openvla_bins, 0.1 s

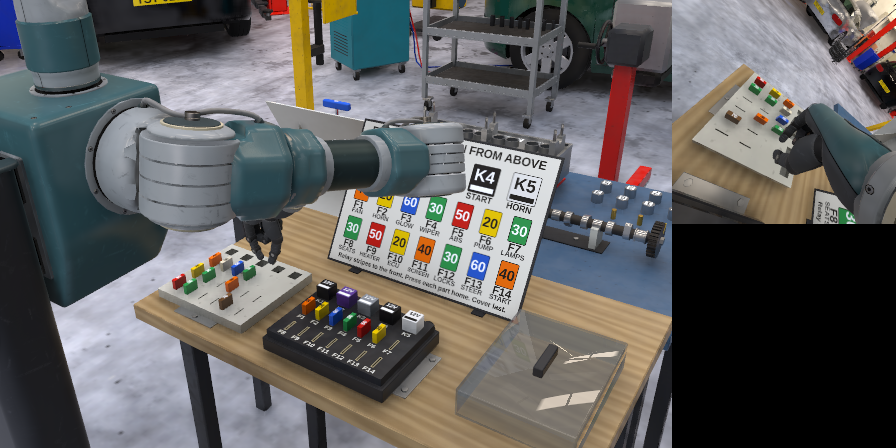R -134 60 1318, 3 88 47, -80 -26 54, 6, tips 15 32 124, 15 62 125, 7 44 74, -10 40 66, -21 39 60. Base. Camera 1610, -4 -88 -47

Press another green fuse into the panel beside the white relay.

119 130 139 128 128 128 16 128 128 128 128 128 128 128 128 128 128 128 128 128 128 128 128 128 128
